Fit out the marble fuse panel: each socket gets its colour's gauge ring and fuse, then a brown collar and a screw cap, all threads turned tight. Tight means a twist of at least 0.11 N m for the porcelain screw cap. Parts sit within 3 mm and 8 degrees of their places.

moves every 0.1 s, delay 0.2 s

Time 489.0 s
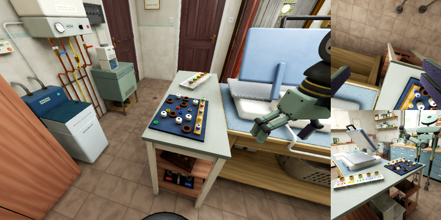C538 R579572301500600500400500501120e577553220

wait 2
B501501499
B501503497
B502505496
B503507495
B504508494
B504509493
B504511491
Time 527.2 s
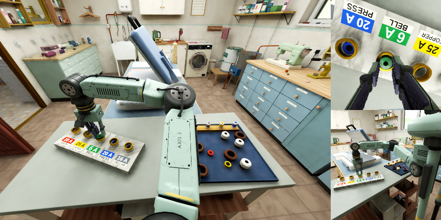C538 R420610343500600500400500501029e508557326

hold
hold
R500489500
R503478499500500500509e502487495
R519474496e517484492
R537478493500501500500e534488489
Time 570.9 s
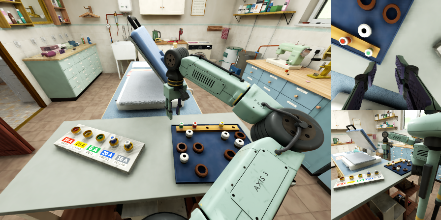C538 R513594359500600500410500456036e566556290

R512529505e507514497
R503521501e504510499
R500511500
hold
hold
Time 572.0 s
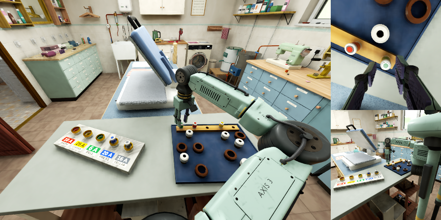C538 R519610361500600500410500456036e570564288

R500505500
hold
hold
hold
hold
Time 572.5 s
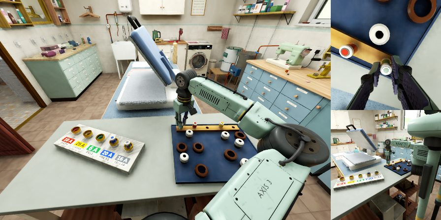C538 R519613361500600500410500456020e570566288

hold
R500488500
R499474500e496485500
R492461498e491477503
R481455496e487475506
R467460493e483477511
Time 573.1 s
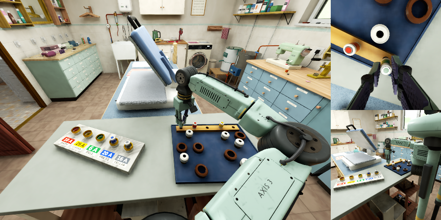C538 R518604361500600500410500456020e569561288

R456471491e480480515
R448481489e478483517
R444487488e476486519
R445493488e476489519
R444496488e474489520
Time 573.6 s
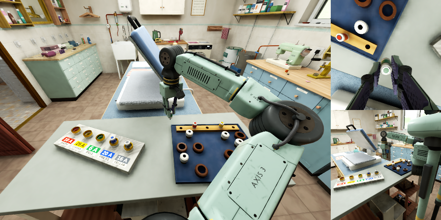C538 R495589356501600500410501456020e558550296

R444499488e471491521
R444499488e469491520
R445500488
R443500488e464505527
R444500488
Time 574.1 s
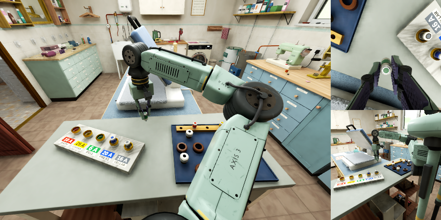C538 R469588351501600500410501456020e542545307

R443501488
R444500488
R444501488e455495513
R445504489e456496510
R448510489e458500509
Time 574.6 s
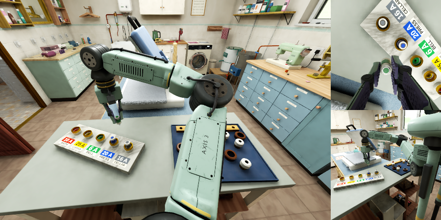C538 R439588345501600500410501456020e520545318

R464523492e473508509
R481535496e490514508
R493534499
R499525500
R501513500
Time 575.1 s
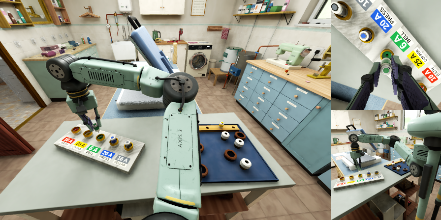C538 R419600342501600500410501456020e507549323

hold
hold
hold
R500501500
R500503500
R501505500
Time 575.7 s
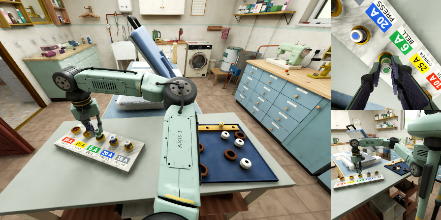C538 R419604342500600500410500456020e508551324

R501505500
R500505500
R500506500
R500506500
R500506500
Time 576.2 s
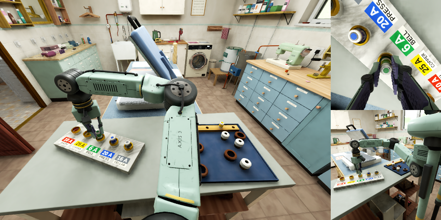C538 R420607342500600500410500456020e508552324

R500505500
R500503500
R500501500500500500510
hold
hold
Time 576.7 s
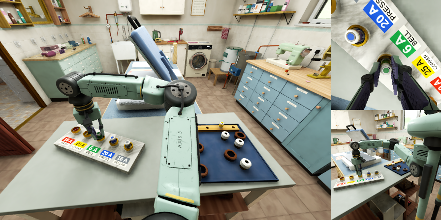C538 R420608342500600500410500456021e508553325

hold
hold
hold
R500488500e500492497
R500474500e499487495
R502458500e499481492
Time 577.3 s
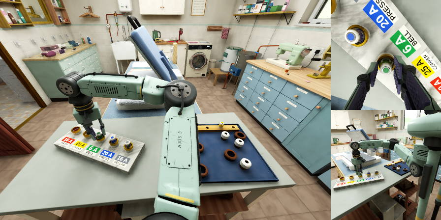C538 R420607341500600500410500456030e508552324

R507453501500500500506e501487494
R527467504e520494494
R547486507e540501493
R558498509e551504489
R559500509e551507487
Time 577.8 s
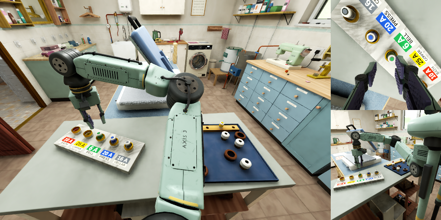C538 R430590343500600501410500456036e516547320

R558501509e548507484
R557500508e545507482
R559501508e544509480
R559500509e541509479
R558500509e538509477
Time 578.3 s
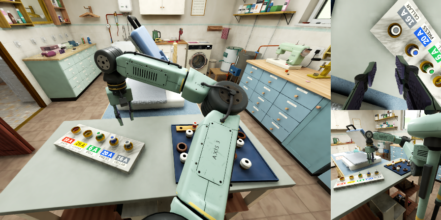C538 R463590347500600501410500456036e541551311

R558500509e536510476
R556500508e532510476
R558500509e530501471
R558501509e527494467
R557500508e523497470
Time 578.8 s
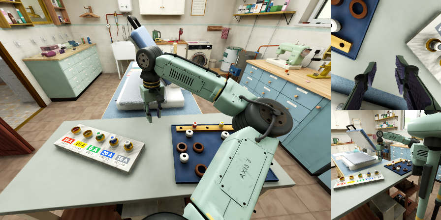C538 R491590351500600500410500456036e560555297

R557500508e521505475
R558500509e518506478
R556500509e514494474
R557500508e512494475
R557500508e510499481
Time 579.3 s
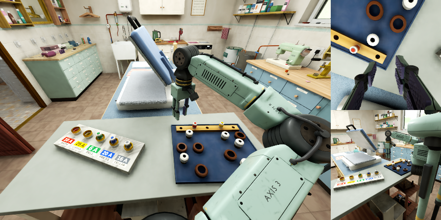C538 R521590354500600500410500456036e570555282

R558501509e509505486
R558503509e508506489
R556505508e506506493
R555510508e506509494
R554516508e505510497
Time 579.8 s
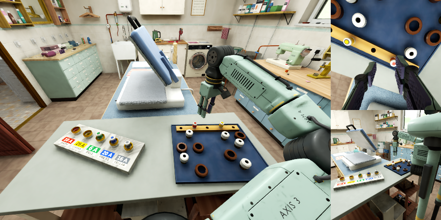C538 R552591358499600500410499456036e574557275

R545524507e504506496
R535529506e503503495
R521528504e503504497
R509522502
R502513500
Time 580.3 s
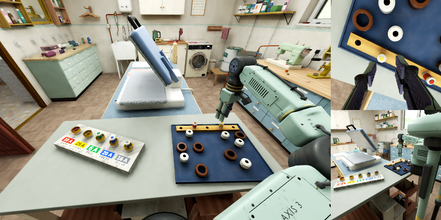C538 R573603361500600500410500456036e576561273

hold
R500499500500500500500
hold
hold
R499507501
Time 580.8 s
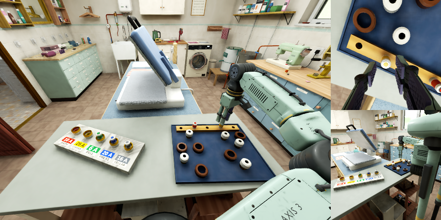C538 R574606361500600500410500456036e577562272

R499513501
R499515501
R500513500500500500481
R500509500
R500505500
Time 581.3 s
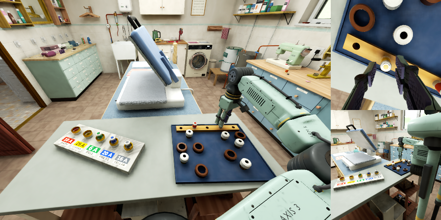C538 R574611361500600500410500456036e578565272

R500502500
hold
hold
hold
hold
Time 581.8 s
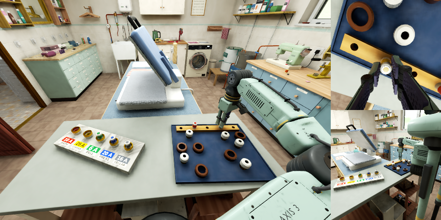C538 R574613361500600500410500456021e578566272

R500489500
R499475500e496486500
R495458499e492475504
R489451499e490474504
R473456498e490477505
R458470496e492483504
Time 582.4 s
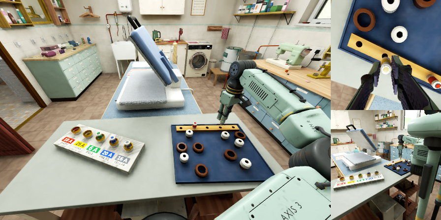C538 R570595361500600500410500456021e575558273

R448481495e493487505
R443488495e493489506
R442495495e492491509
R442498495e491493512
R442500495e490494513
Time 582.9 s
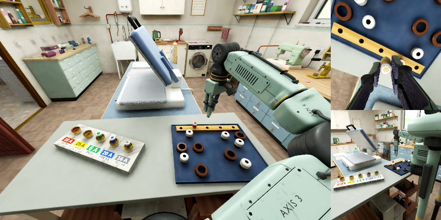C538 R542588359501600500410501456021e571551276

R442500494e489493514
R443500495e487493517
R442500495e484492519
R442500495e481492521
R442500494
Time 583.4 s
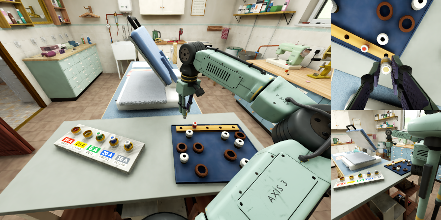C538 R512588357500600500410500456020e565547284

R443500494e480505529
R442500495
R442500495
R443500495
R443500494e467500528
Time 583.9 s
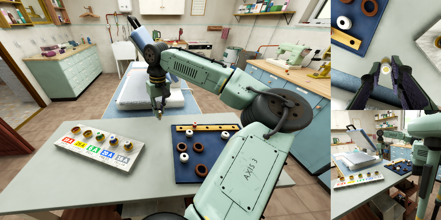C538 R485588355500600500410500456020e553546299

R443500495e464505530
R442500495e461503527
R442500495e458498522
R442500494e456495518
R444500494e456496516
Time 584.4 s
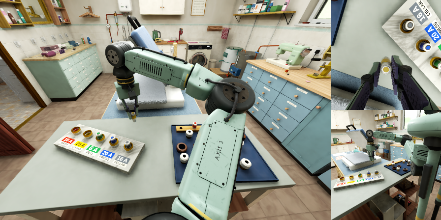C538 R454588352500600499410500456020e533546313

R443500494e453497514
R443500495e451498512
R442500495e449499509
R442501495e448500506
R443504495e447503504
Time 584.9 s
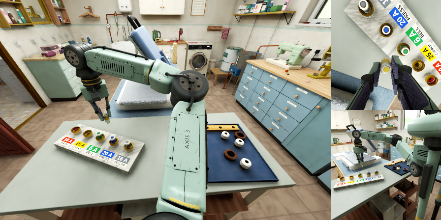C538 R424588350500600499410500456020e508544321

R447510495e452506502
R463523497
R480535499
R494535501
R499525500
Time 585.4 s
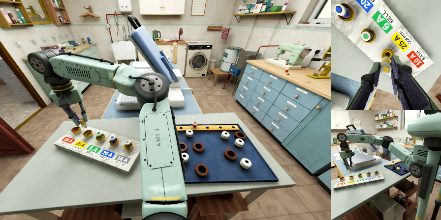C538 R401597348500600500410500456020e487549324

R501512500
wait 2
R500500500
hold
R500502500
R500504500e500498500
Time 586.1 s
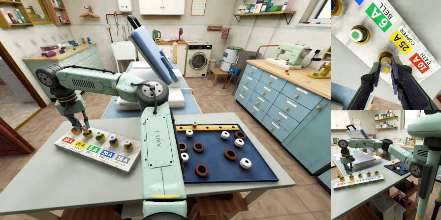C538 R401603348500600500410500456020e488553325

R500505500
R500504500
R500505500
R500504500
R500504500
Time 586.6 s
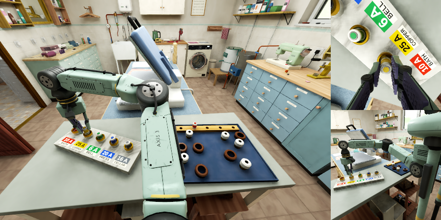C538 R401606348500600500410500456020e488553325

R500504500
R500505500
R500505500
hold
R501502500500500500510
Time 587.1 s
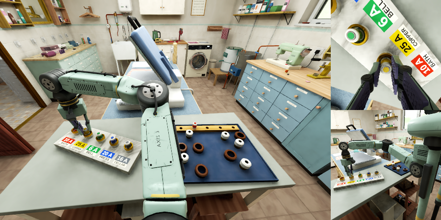C538 R401609349500600500410500456020e488554326

hold
R500500500
hold
hold
hold
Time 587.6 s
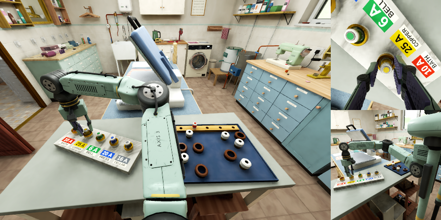C538 R401609349500600500410500456031e489555326

R500489500
R501476500
R504461500e499483493
R511456501500500500505e504478491
R528466503e523481493
R545483506e541490497
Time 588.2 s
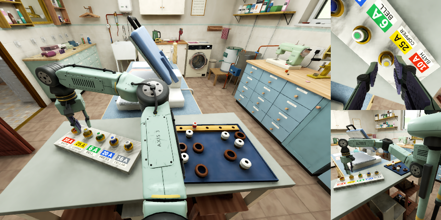C538 R403595349500600500410500456031e489548323

R554495507e550496497
R557499507e552499495
R557500506500499499500e551500493
R557501506e549502491
R556501507e548503488
